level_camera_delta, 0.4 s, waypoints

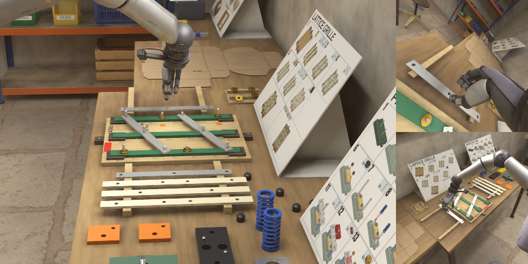R -76 566 1552, -11 99 0, -3 0 100, 28, tips 13 19 105, 18 60 105, 4 59 105, -10 60 102. Base. Camera 628, 0 40 92, 100 -1 0

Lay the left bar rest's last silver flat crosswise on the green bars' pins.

R500540500500500500500t500500500i500500500m500500500r500500500 B500500500
